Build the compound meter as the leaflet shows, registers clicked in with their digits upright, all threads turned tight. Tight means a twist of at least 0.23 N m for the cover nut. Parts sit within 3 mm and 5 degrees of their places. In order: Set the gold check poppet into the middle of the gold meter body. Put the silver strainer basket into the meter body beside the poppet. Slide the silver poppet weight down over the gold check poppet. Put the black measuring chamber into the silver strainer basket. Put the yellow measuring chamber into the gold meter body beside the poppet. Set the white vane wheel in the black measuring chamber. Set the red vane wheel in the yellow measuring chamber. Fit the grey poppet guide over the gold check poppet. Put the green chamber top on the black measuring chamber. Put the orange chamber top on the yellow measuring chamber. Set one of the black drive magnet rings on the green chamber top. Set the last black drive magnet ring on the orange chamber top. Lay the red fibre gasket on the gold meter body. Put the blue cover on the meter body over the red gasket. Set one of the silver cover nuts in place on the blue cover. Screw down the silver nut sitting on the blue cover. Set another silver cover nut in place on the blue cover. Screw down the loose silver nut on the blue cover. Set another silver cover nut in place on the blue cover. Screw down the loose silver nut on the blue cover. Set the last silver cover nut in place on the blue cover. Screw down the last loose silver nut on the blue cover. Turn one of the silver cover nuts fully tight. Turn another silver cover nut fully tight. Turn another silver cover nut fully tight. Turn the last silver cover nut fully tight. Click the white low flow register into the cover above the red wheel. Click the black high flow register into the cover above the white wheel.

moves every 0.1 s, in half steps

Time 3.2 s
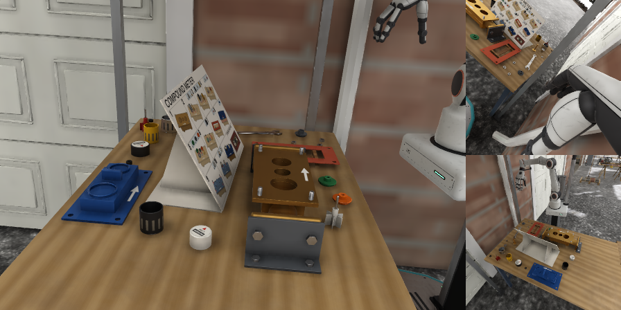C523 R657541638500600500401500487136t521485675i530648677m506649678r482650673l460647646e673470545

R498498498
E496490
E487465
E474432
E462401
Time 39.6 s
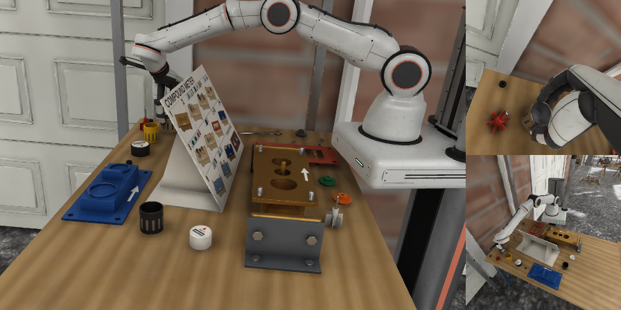C523 R448616594500600500546500589051t522530676i534602678m509603677r486557586l470557578e533518538

R502414498
R504396496r499501496l500501497
R506390494
R506388490
R506390488r500502498l500501498
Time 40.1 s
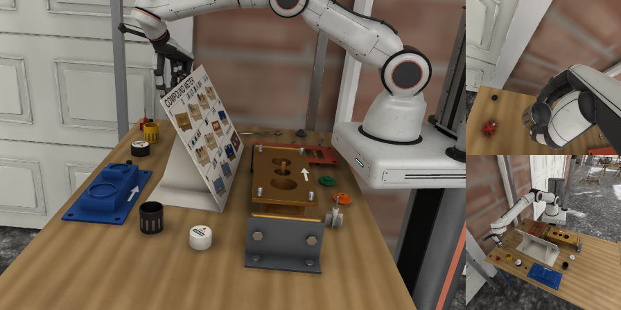C523 R449591593499600500546500589051t521530676i534602678m509603678r486558581l470558574e538507536

R508392486
R510392480
R512392474
R515396466
R519400456
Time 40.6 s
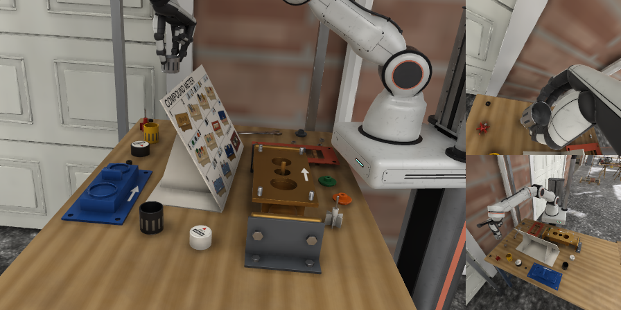C523 R451559587499600500546500589051t521530676i534602678m509603678r486560579l469559572e542499533

R525410442
R529424430
R535446415
R541468405
R542486399
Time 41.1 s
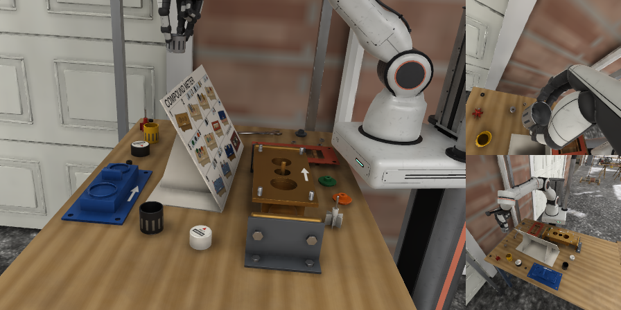C523 R458541567499600500546500589051t521530676i534602678m509603678r486560579l469559572e551486524

R544496395
R546500397
R548500401500502498500
R550500401t502518497r499501500
R550500401498504498500
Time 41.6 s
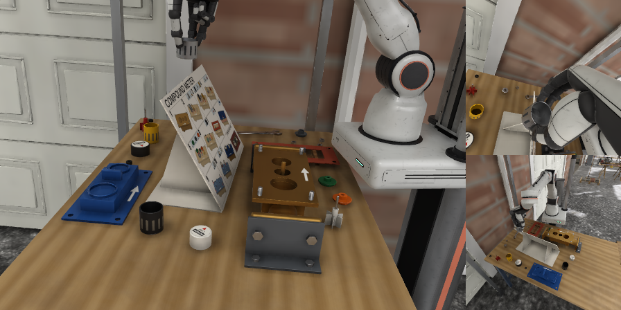C523 R469540542499600501546500589051t521530676i534602678m509603678r486560579l469559572e564475514

R554500401498508498500
R556502403498510498500
R559502405498510498500
R559500407498510498500
R561500407498512498500
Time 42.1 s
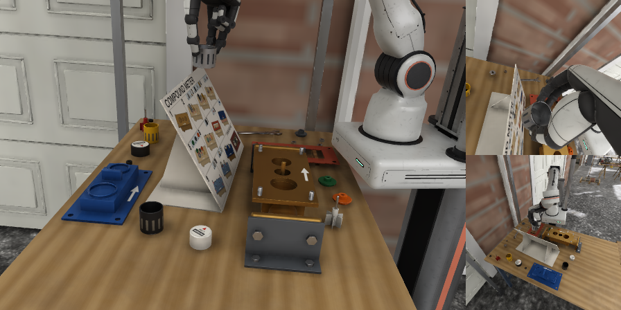C523 R485540513499600501553500585051t522530676i534602678m509602678r485561580l469559572e573470507

R563500411498514498500
R565502411498514496500
R567500413498514496500
R569500413498514498500
R571500415498514498500
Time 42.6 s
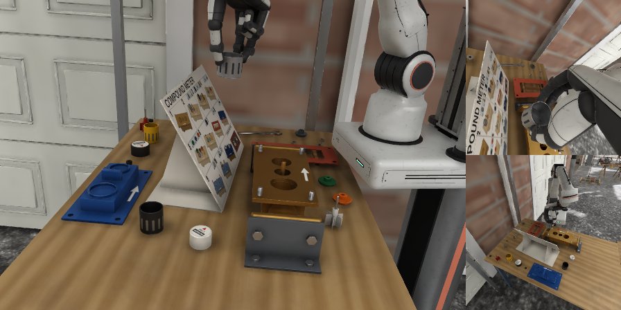C523 R502540488499600501564500577051t522530676i534602678m509602678r485561580l469559572e580468501

R573500417498514498500
R573504419498516498500
R573516421498516498500
R571530427498514498500
R563552435498514498500
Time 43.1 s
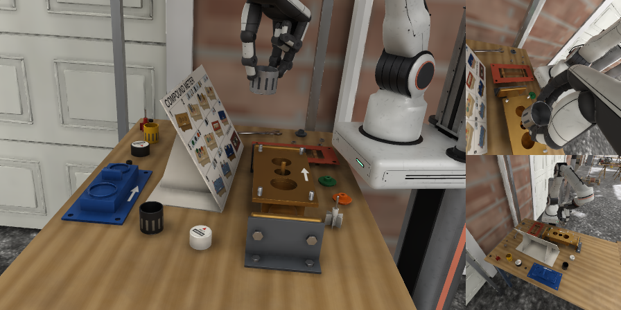C523 R519543468499600501573500568051t522530676i534602678m509602678r485561580l469559572e585467497

R553570443498514498500
R543588455498514498500
R533596467496512498500
R524600480496510498500
R518602486496510498500
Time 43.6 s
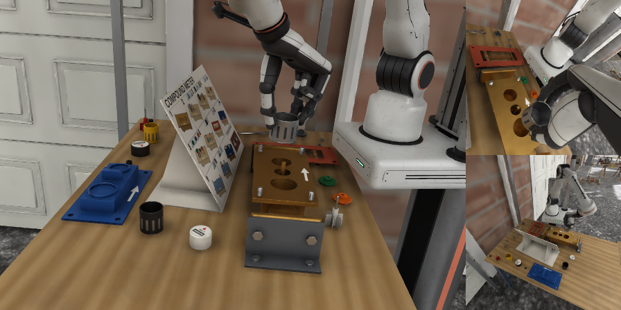C523 R531567454500600501581499559051t522530677i534602678m509602678r485561580l469559572e583469491

R512592492496508500500
R506578498496506500500
R504560500
R502544502498502500500
R502522502
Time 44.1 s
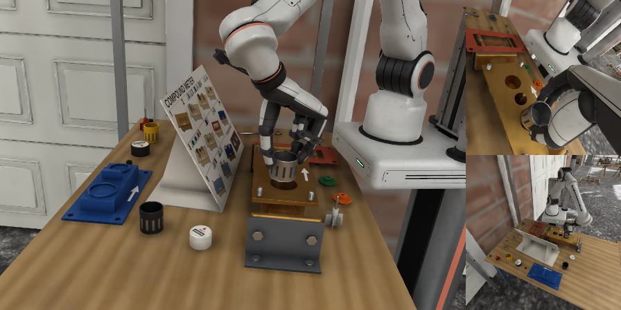C523 R533587453500600501584499554051t522530677i534602678m509602678r485561580l469559572e578473487

hold
hold
hold
hold
R500498504
R500498506
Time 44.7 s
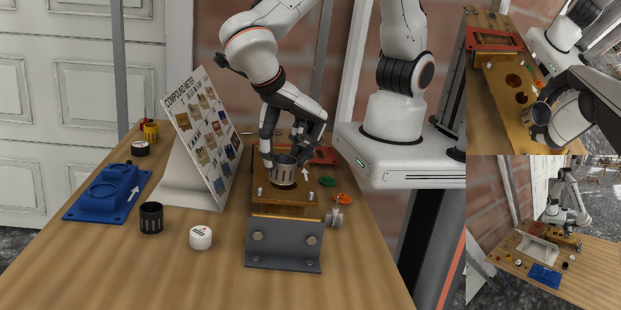C523 R533588453500600500584500554051t522530677i534602678m509602678r485561580l469559572e578473487

hold
hold
hold
R504500502
R508502502
R510504504
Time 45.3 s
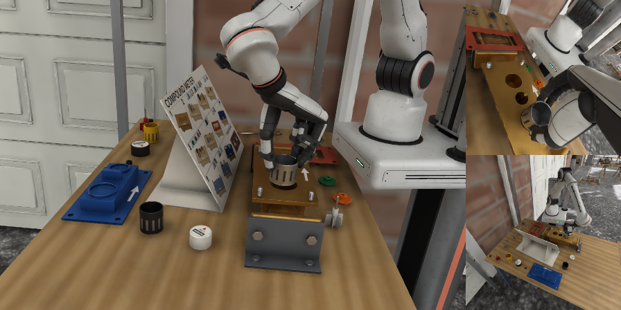C523 R533589453500600500584500554051t522530677i534602678m509602678r485561580l469559572e578473487

R508506504
R504508502
R502508500
R500506502
R500504502
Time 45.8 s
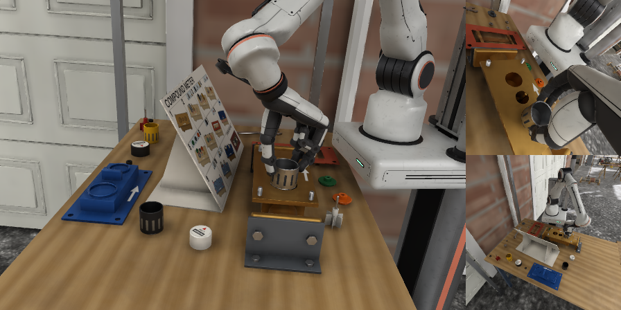C523 R534591453500600500584500554051t522530677i534602678m509602678r485561580l469559572e577474487

R502502502
R502504502
R502506502
R500508502
R500508502
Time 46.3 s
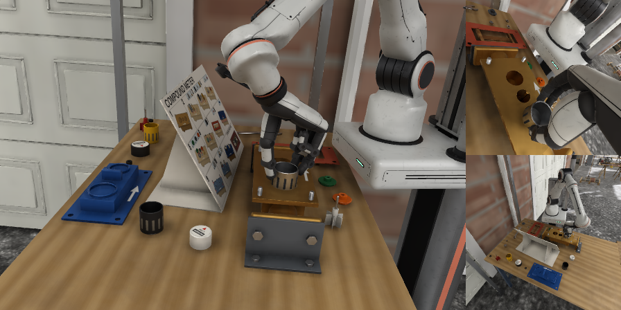C523 R534594453500600500584500554051t522530677i534602678m509602678r485561580l469559572e577474486

R502508504
R502508504
R502508502
R502508502
R502508502
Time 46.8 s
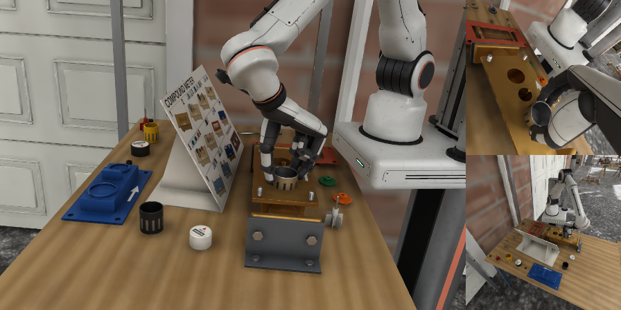C523 R534596453500600500584500554051t522530677i534602678m509602678r485561580l469559572e576475485

R502508502
R502508502
R500508502
R500508502
R502498502
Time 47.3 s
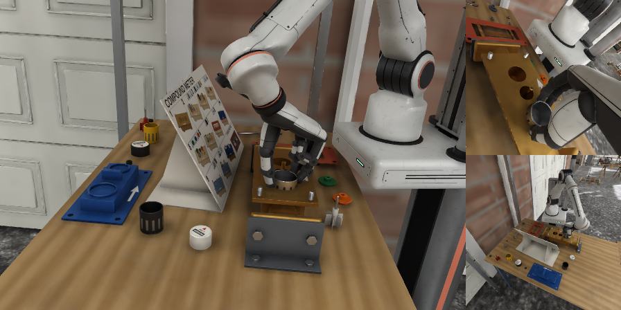C523 R534598453500600500584500554051t522530677i534602678m509602678r485561580l469559572e575476484

hold
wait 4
Rt501516497i499492499m499491497
Rt500507499i500497500m500496499
Rt500499500i500501500m501500500
Rm500501500
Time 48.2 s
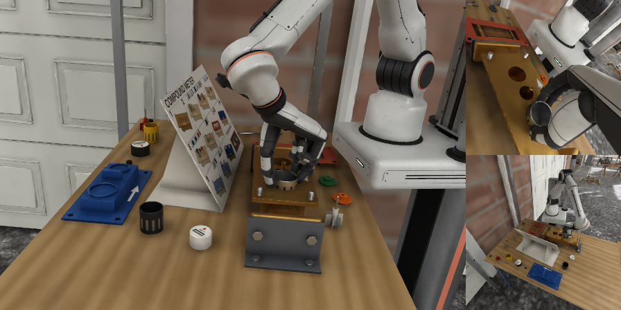C523 R534598453500600500584500554053t522529677i534603678m509603678r485561580l469559572e575476485

Rt500498500i500502500m500502500
Rt500498500i500502500m500502500
Rt500496500i500504500m500504500
Rt500496500i500505500m500505500r500499502l501498505
Rr500497509l500498505
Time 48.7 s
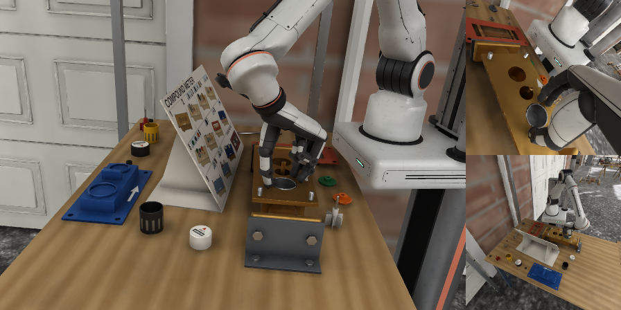C523 R534598453500600500584500554062t522525677i534608678m509608678r485560580l469559573e575476485

Rr501498506l500497509
Rr500499504l500499505
R502484504r500500503l501500504
R502462504l501500502
R502448500r500500503l501500502
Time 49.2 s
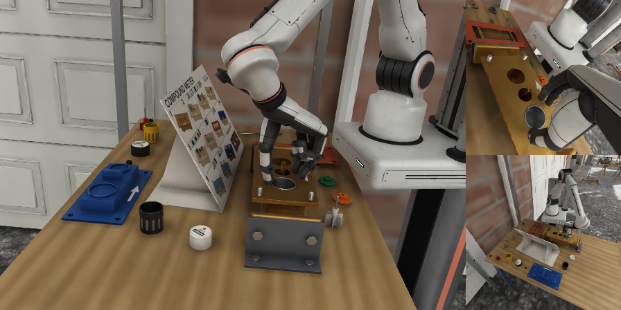C523 R534594453500600500584500554065t522523677i534609678m509610678r486558589l469556582e576474486

R506446494500502500500r500500503l501500502
R510458486t499500500r500500503l501500502
R514478482r500500503
R512492486r500499502l501499501
Rr500499502
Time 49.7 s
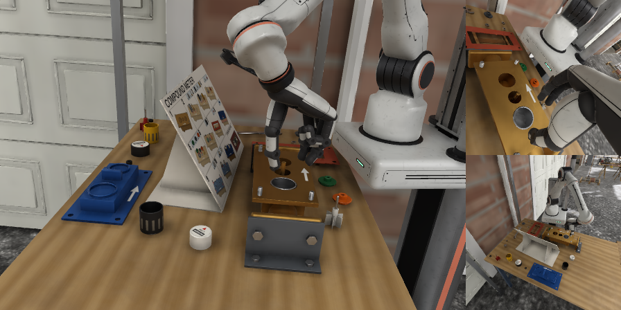C523 R536586449500600500584500554065t521523677i534609678m509610678r486558593l470556584e580472487

hold
hold
R504476510t500501500i500498500m500498500
R508452524t500507500i500493500m500493500
R517446554t500506500
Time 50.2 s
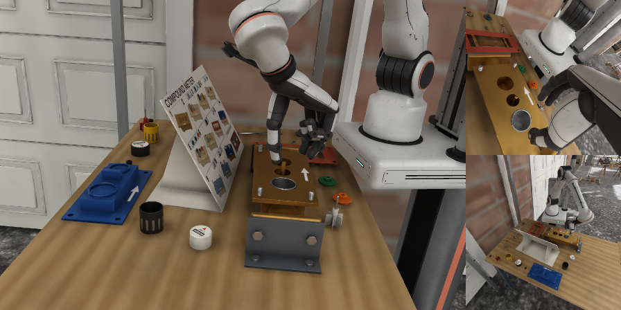C523 R537581451500600500584500554061t521525677i534607678m509607678r486557594l470555585e582470489

R525456582t500505499i499498499m500498499r500500499l500500499
R532468598t500501500i500498500m500498500r500501500l500501500
R532480604t500503500i500495500m500495500r500501500l500501500
R532492604i500496500m500496500r500500501l500500501
R532496608t500504500i500496500m500496500
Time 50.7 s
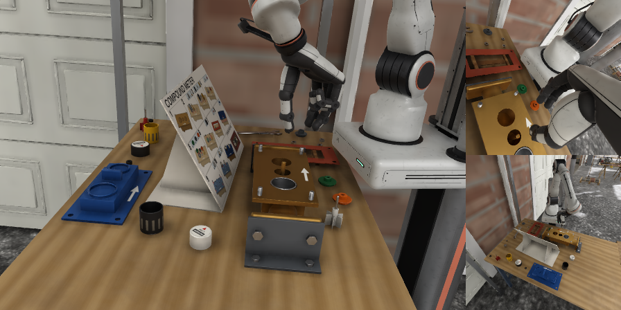C523 R544573476499600498584501554047t521531676i534599678m509600678r486558594l470556585e597462506

R528498608t500502500i500499500
R524500608t501508499i500496500m500496499r500500497l501500497
R518500610t500499500i499500500m500499500r500500499l501500499
R514500610t500506499i500497499m500497499r500500498l501500499
R508500610t499498500i500502500m500501500r500500502l500500501
